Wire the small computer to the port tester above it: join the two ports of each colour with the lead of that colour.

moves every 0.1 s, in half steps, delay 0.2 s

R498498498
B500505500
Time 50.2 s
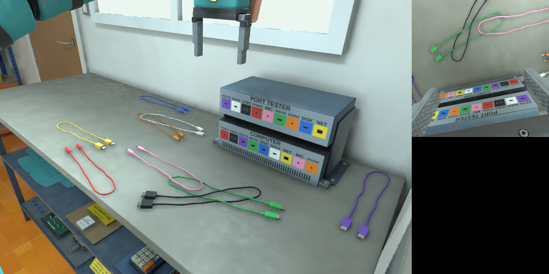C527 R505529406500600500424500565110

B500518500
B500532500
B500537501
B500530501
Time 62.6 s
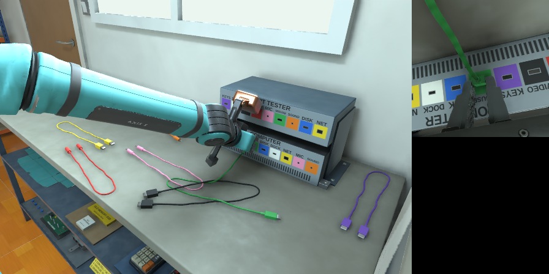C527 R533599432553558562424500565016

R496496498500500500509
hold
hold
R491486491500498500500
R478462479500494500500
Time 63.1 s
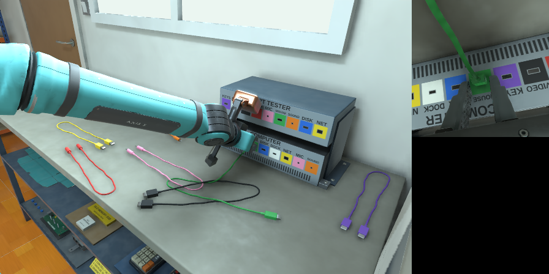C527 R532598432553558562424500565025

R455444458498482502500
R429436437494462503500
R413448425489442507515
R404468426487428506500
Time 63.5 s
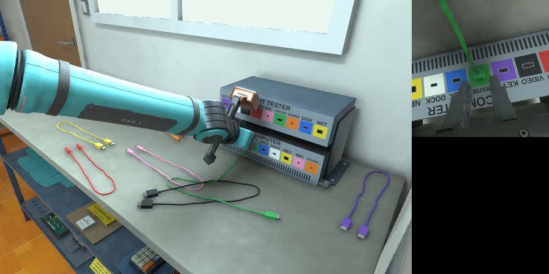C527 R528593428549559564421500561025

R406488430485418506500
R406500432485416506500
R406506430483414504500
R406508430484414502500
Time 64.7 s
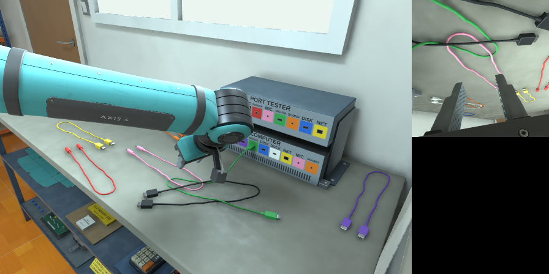C527 R483591393461578548424502435040

R421524442491426489500
R437536452493442491500
R460538467495460495500
R478526481
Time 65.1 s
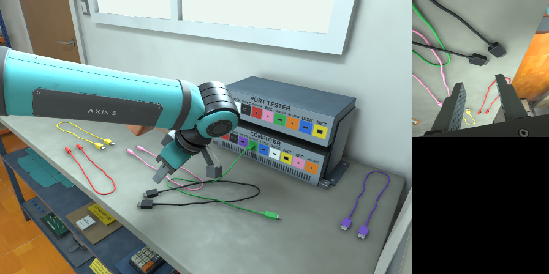C527 R469594383450584523460501408040

hold
hold
hold
hold
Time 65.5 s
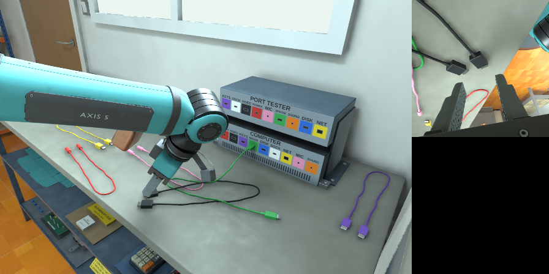C527 R466598380449585515472500404040

R494506501506500515500
R490514503510500530500
R488524502515500544500
R486528502516502550500
R486538500514502546500
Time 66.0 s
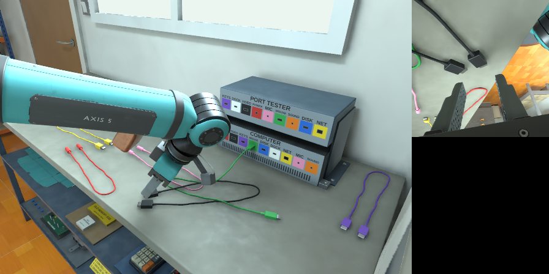C527 R465600380441579517472500404040

R488544500510500535500
R492544501505500521500
R496540500
R498524500
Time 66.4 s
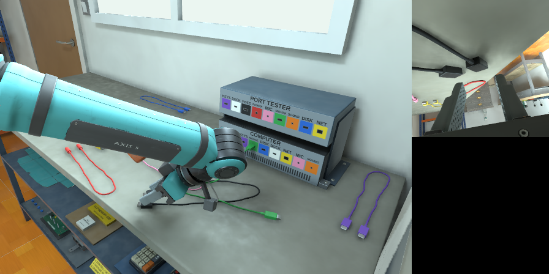C527 R463607381423560523472500404040

R498512498500500500460
hold
R498500500
hold
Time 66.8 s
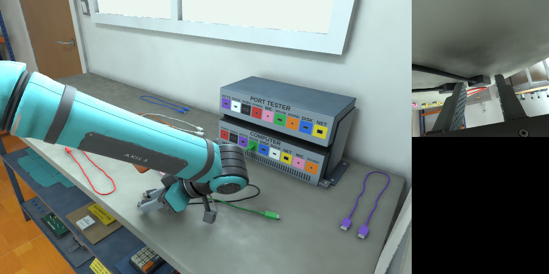C527 R463611380422559523472500404020

R498498500
R498490500
R498478500
R498462500
R498450500
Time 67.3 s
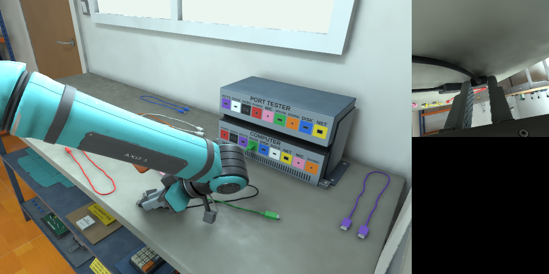C527 R463610381422559523472500404020

R498446500
R498448500
R498464500
R498480500
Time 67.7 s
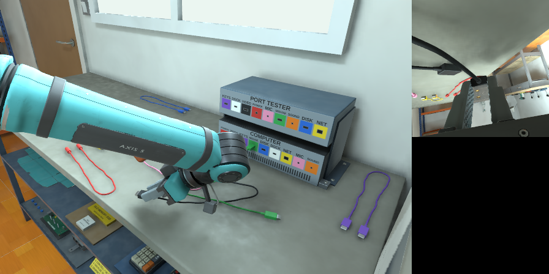C527 R463602381422559523472500404020

hold
hold
hold
R509476507500512500500
R524456519500526500500
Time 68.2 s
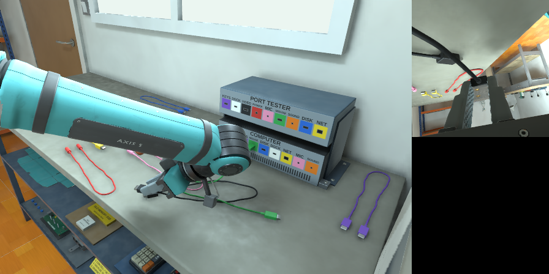C527 R463599381422559523472500404020

R544444534502546500500
R559448546502562502500
R569454557502574500500
R574460566502580500500
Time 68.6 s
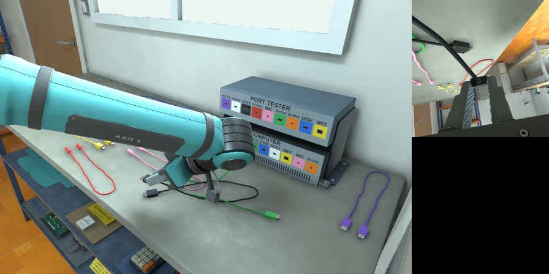C527 R469592385429559538452500412020

R575462576500582498500
R574464584497582496500
R569466595493582493500
R566466603489582493500
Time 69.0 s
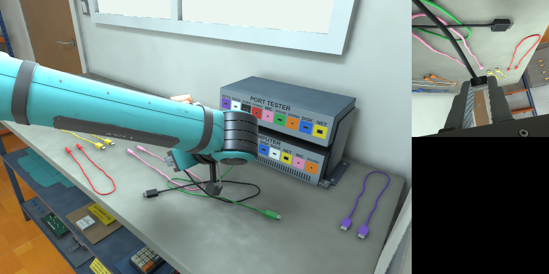C527 R481586397452559565419499441020

R561468610487584492500
R561472612487584494500
R559482608491582495500
R560496598497582496500
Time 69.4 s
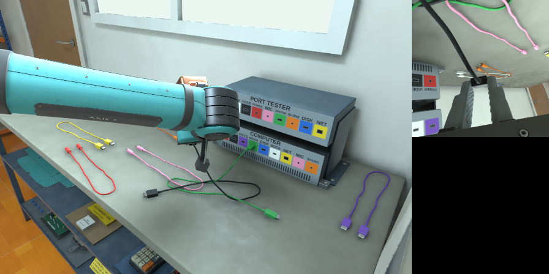C527 R492582415487566574401498484020

R560516582502582496500
R560536566509582495500
R562552552515578492500
R561562544517570490500
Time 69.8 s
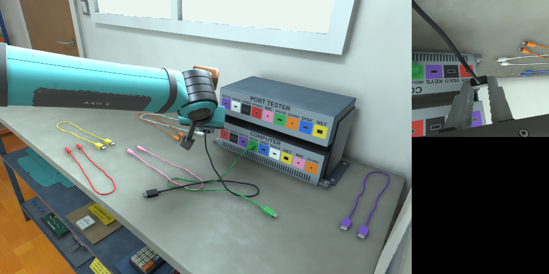C527 R502584430521568571404499530020

R555562541515556490500
R547556540511540491500
R538546535507524493500
R529536528503514494500
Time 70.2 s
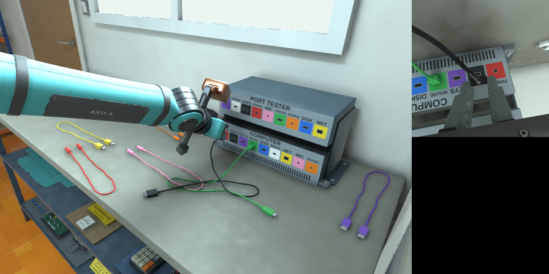C527 R512594437548560564420499560020

R516522518
hold
hold
hold
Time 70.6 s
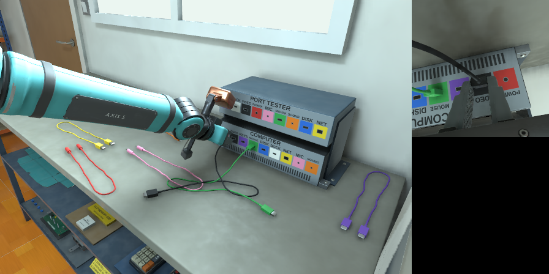C527 R515599441553558562424500565020

hold
R502498500
R504498502
R505498505
R505498507
R509498511
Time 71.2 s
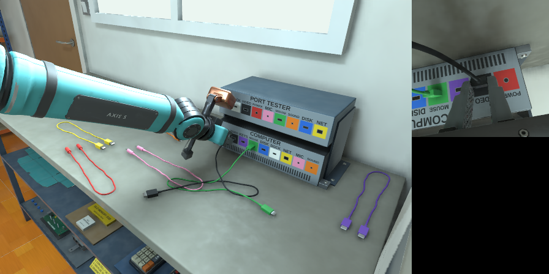C527 R516599441553558561424501565020

R512496516
R510496513
R509496511502500500500
hold
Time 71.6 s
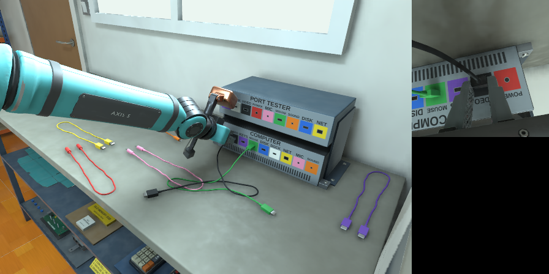C527 R517599443553559561424501565020

hold
hold
hold
R505498507
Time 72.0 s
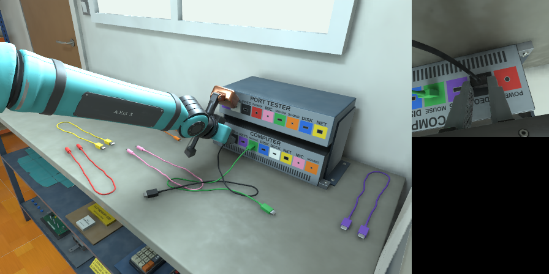C527 R518599443552559561424500565020

R507496511
R510496513
R512496516
hold
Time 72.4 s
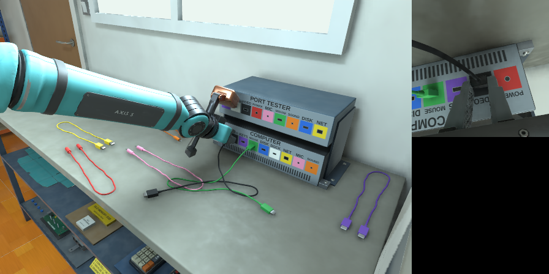C527 R518599444552560561424500565020

hold
R510498513
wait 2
R505498507
R500498500
R498498498
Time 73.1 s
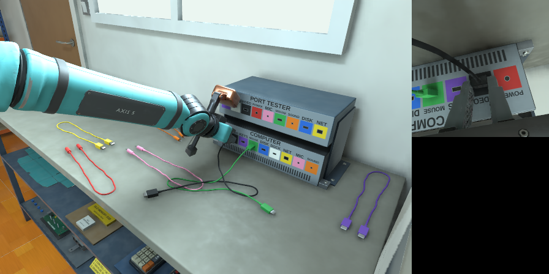C527 R518599444552560561424500565020

R496498498
hold
hold
R496498498500500500510
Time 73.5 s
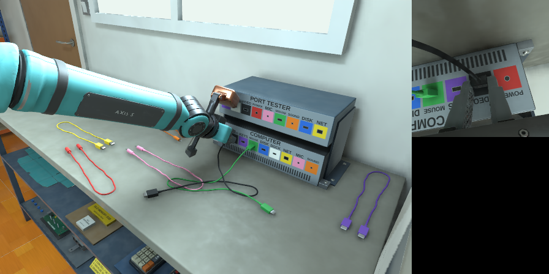C527 R518599444553559562424500565020

hold
hold
hold
R499492496
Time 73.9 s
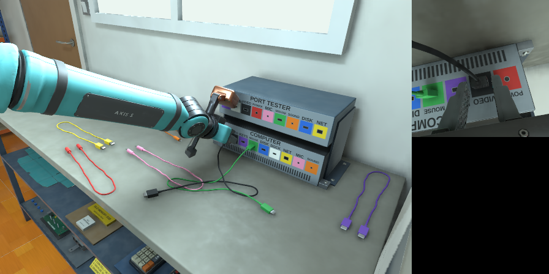C527 R518599444553559562424500565030

R487474488500498500500
R470452478498494500500
R441438474496478501500
R416438475491460505491
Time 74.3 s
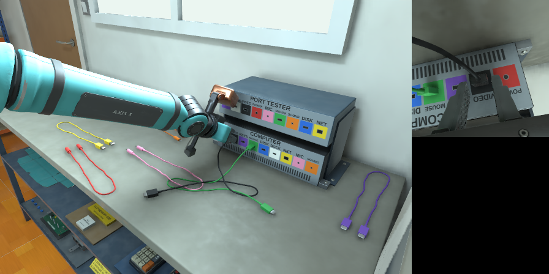C527 R516596442552559562423500564030

R397458489489442507500
R389480502487430508500
R384496512485422508500
R383504516483418506500
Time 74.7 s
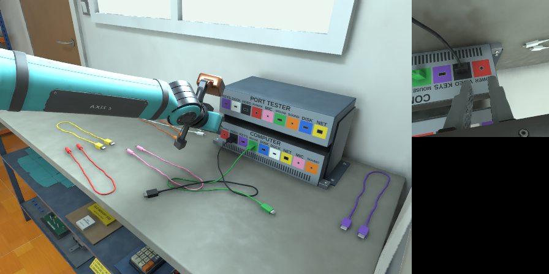C527 R501589440532564570409501541021

R383506516481416504500
R383508516482418502500
R383510516480418501500
R383510516480418500500
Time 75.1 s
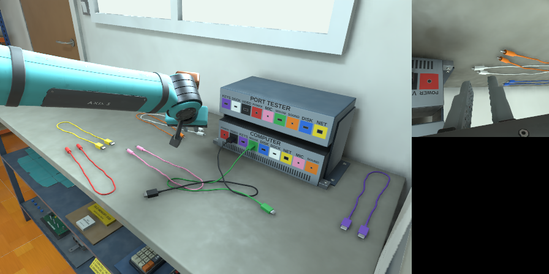C527 R480590442495573568400501491021

R385508514480418496500
R385510514483418494500
R387512514483420492500
R394520513485424492500
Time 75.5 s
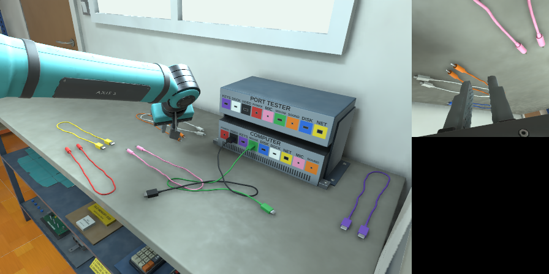C527 R462592445470580552415501448021

R414532509487438492500
R437540506491454495500
R463534503494474497500
hold
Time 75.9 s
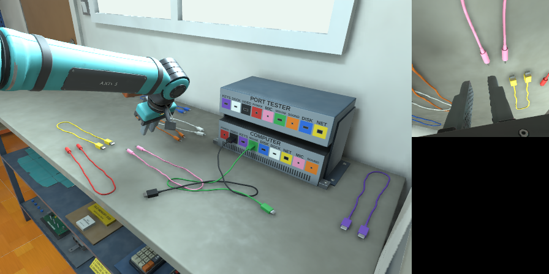C527 R448597447459585534437500422021

hold
hold
hold
hold
R496506503510500513500
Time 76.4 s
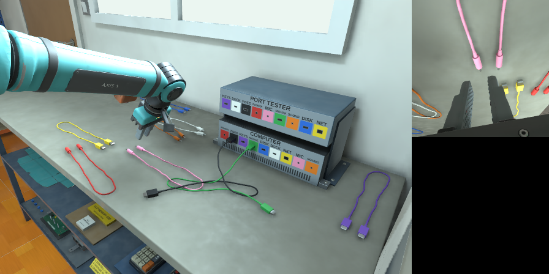C527 R447599447458585532439500421021

R491514507521500525500
R489522509530500538500
R487528508533500542500
R489536509530500538500
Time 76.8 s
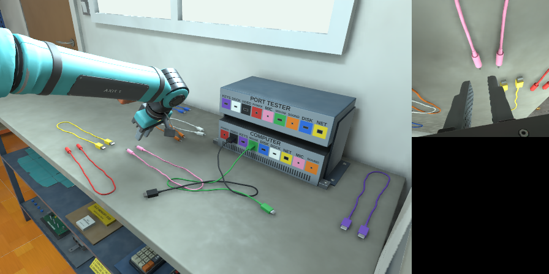C527 R446601448449577539439500420021

R491542505523500527500
R496544503514500516500
R496538500
R498524500
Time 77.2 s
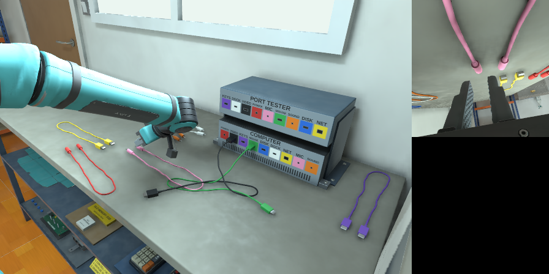C527 R444607449436560548440500420021

R498512498500500500479
hold
hold
hold
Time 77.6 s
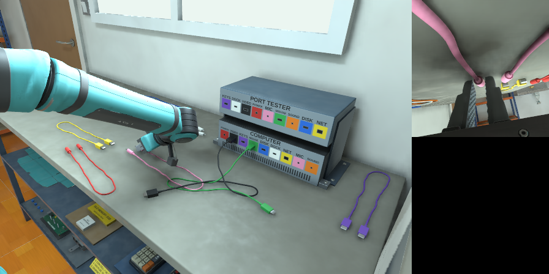C527 R444611449436559549440500420009

hold
R498490500
R500478500
R498462500
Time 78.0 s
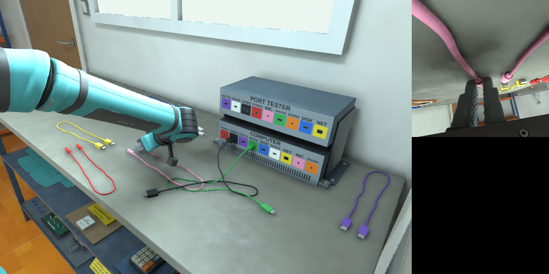C527 R444611449436559549440500420009

R498450498
R498444498
R500446498
R500462498
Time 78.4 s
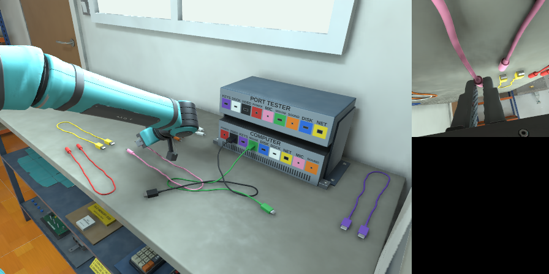C527 R444603449436559549440500420009

hold
hold
hold
hold
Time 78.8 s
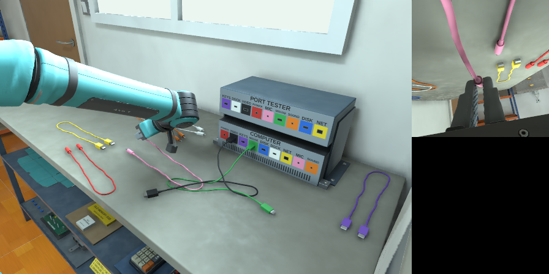C527 R444599449436559549440500420009

R522480489500510500500
R549464478500522500500
R592460459500540500500
R626468445500554500500
R651480436500566500500
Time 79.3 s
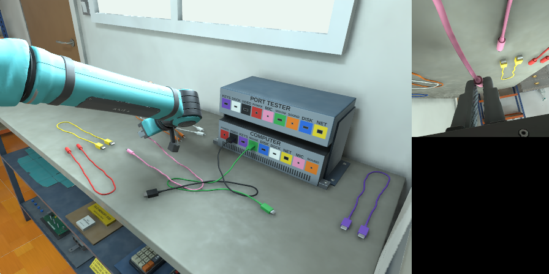C527 R451595446441559555432500427009

R662486430498572498500
R668486426498576498500
R669484424500580498500
R671482425500582498500
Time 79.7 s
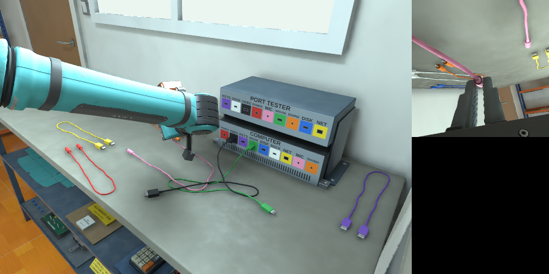C527 R477593436465559573409499458009

R671482423500582498500
R671484421500580498500
R672490417500580498500
R670498414500576498500
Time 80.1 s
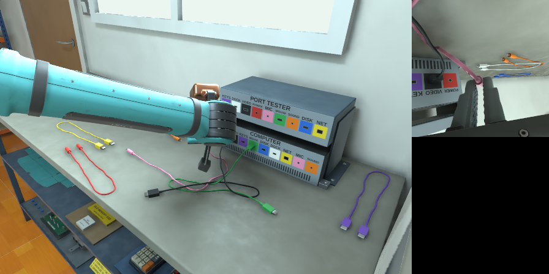C527 R505590424501559581400499501009

R668506412498574498500
R662514415498568498500
R655524425498562498500
R636530444498552498500
